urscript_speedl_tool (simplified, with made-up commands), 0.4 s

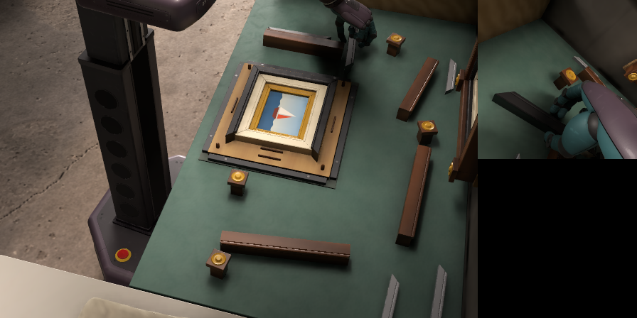R 292 1012 1285, 3 100 0, 98 -3 -19, 30, tips 15 25 124, 24 69 125, 7 69 125, -10 40 66, -22 39 59. Base. Camera 1043, 0 75 66, 100 0 0

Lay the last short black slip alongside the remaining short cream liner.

speedl(in_tool([0.000, 0.000, 0.000, 0.00, 0.00, 0.00]), a=5)
rq_move(217)
set_thumb([0.000, 0.012, 0.000])
set_index([0.000, -0.016, 0.000])
set_middle([0.000, -0.017, 0.000])
set_ring([0.000, 0.000, 0.000])
set_little([0.000, 0.000, 0.000])
set_base([0.000, 0.000, 0.000])
